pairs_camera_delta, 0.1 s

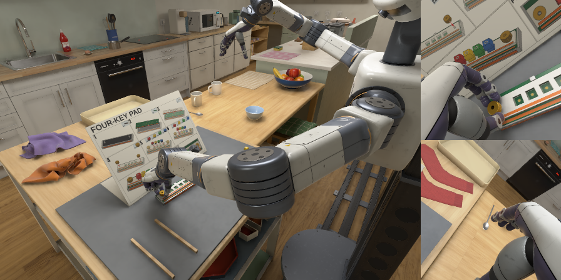R 100 -369 1025, 3 85 53, -83 -28 49, 96, tips 15 -12 123, 21 106 124, 4 106 125, -13 107 122, -28 104 102. L -166 181 825, 3 85 53, 76 32 -56, 16, tips 17 -33 123, 24 -63 125, 5 -64 124, -9 -40 59, -21 -40 53. Base. Camera 633, -3 -85 -53

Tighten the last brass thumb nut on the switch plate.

R: position x=+0 y=+0 z=+0 | L: rotation rx=-0.4 ry=-13.1 rz=-8.2 grip=+1 thumb thumb_x=+0 thumb_y=+0 thumb_z=-1 index index_x=+0 index_y=-1 index_z=+0 middle middle_x=+0 middle_y=-1 middle_z=+0 ring ring_x=+0 ring_y=+0 ring_z=+0 little little_x=+0 little_y=+0 little_z=+0 | base forward=+0 left=+0 turn_left=+0.0
